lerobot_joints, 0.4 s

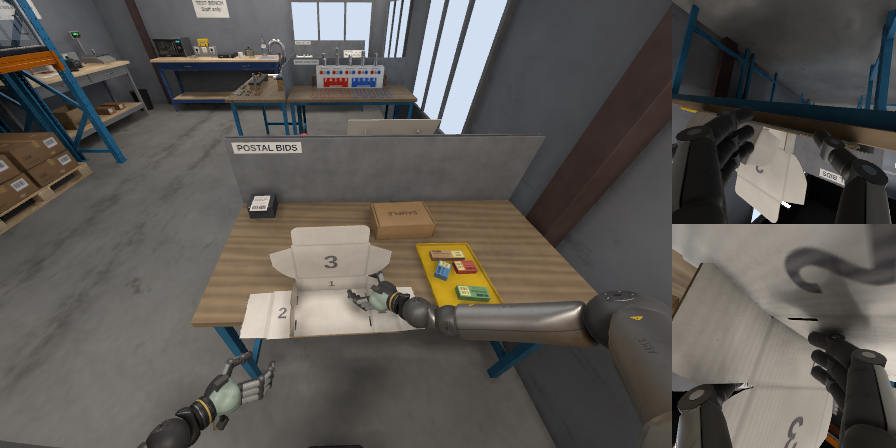R joints 61 45 -115 95 20 -17 -45, 604 -100 47, 69 53 -49, -72 57 -40, 69, tips 0 -47 145, 23 36 146, 0 39 146, -23 40 146. L joints 36 63 -122 107 52 -5 -35, 382 211 2, 74 -52 -43, 53 84 -10, 69, tips 0 44 145, 23 -42 146, 0 -42 147, -23 -43 147. Torso joints 811. Base. Camera 136 -1 745, 75 -2 -66, -3 -100 0
{"right_j1.pos": 60.7, "right_j2.pos": 44.9, "right_j3.pos": -114.6, "right_j4.pos": 95.0, "right_j5.pos": 19.9, "right_j6.pos": -17.5, "right_j7.pos": -45.2, "right_grip.pos": 54, "right_thumb_x.pos": 0.0, "right_thumb_y.pos": -46.9, "right_thumb_z.pos": 144.6, "right_index_x.pos": 23.0, "right_index_y.pos": 35.5, "right_index_z.pos": 145.9, "right_middle_x.pos": 0.0, "right_middle_y.pos": 39.4, "right_middle_z.pos": 146.3, "right_ring_x.pos": -23.0, "right_ring_y.pos": 39.6, "right_ring_z.pos": 146.3, "left_j1.pos": 36.3, "left_j2.pos": 62.8, "left_j3.pos": -122.4, "left_j4.pos": 107.4, "left_j5.pos": 52.1, "left_j6.pos": -4.9, "left_j7.pos": -34.7, "left_grip.pos": 55, "left_thumb_x.pos": 0.0, "left_thumb_y.pos": 44.1, "left_thumb_z.pos": 144.8, "left_index_x.pos": 23.0, "left_index_y.pos": -42.3, "left_index_z.pos": 146.5, "left_middle_x.pos": 0.0, "left_middle_y.pos": -42.5, "left_middle_z.pos": 146.7, "left_ring_x.pos": -23.0, "left_ring_y.pos": -43.0, "left_ring_z.pos": 146.5, "t1.pos": 811.2, "forward.pos": 0.0, "left.pos": 0.0, "turn_left.pos": 0.0}

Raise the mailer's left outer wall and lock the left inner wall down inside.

{"right_j1.pos": 60.2, "right_j2.pos": 44.6, "right_j3.pos": -114.9, "right_j4.pos": 94.7, "right_j5.pos": 20.4, "right_j6.pos": -17.9, "right_j7.pos": -45.8, "right_grip.pos": 53, "right_thumb_x.pos": 0.0, "right_thumb_y.pos": -45.7, "right_thumb_z.pos": 144.9, "right_index_x.pos": 23.0, "right_index_y.pos": 40.2, "right_index_z.pos": 146.8, "right_middle_x.pos": 0.0, "right_middle_y.pos": 39.3, "right_middle_z.pos": 146.3, "right_ring_x.pos": -23.0, "right_ring_y.pos": 39.6, "right_ring_z.pos": 146.3, "left_j1.pos": 33.9, "left_j2.pos": 60.2, "left_j3.pos": -120.2, "left_j4.pos": 101.6, "left_j5.pos": 55.0, "left_j6.pos": -1.4, "left_j7.pos": -28.2, "left_grip.pos": 56, "left_thumb_x.pos": 0.0, "left_thumb_y.pos": 44.8, "left_thumb_z.pos": 144.8, "left_index_x.pos": 23.0, "left_index_y.pos": -43.4, "left_index_z.pos": 146.5, "left_middle_x.pos": 0.0, "left_middle_y.pos": -42.6, "left_middle_z.pos": 146.9, "left_ring_x.pos": -23.0, "left_ring_y.pos": -44.1, "left_ring_z.pos": 146.5, "t1.pos": 810.9, "forward.pos": 0.0, "left.pos": 0.0, "turn_left.pos": 0.0}
